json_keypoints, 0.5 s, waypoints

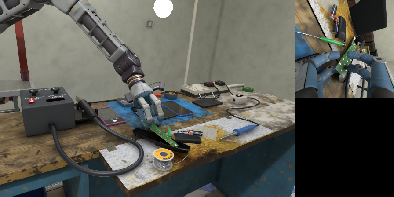R 953 499 35, 79 1 -61, 58 -32 75, 14, tips 18 -17 131, 18 13 131, -18 13 131, -18 -14 131. Camera 1404 160 315, -79 53 -33, 53 84 7
{"arm": {"points": [857.5, 498.0, 107.8, 942.9, 504.5, 22.0, 962.7, 493.3, 47.8], "thumb": [18.4, -17.4, 130.9], "index": [18.4, 13.0, 130.6], "middle": [-18.4, 13.2, 130.6], "ring": [-18.4, -13.7, 131.0]}}

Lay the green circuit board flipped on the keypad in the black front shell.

{"arm": {"points": [849.2, 502.3, 100.3, 944.8, 504.2, 27.0, 955.1, 498.2, 43.1], "thumb": [18.4, -8.3, 131.0], "index": [18.4, 3.6, 130.7], "middle": [-18.4, 6.9, 130.8], "ring": [-18.4, -6.3, 131.2]}}
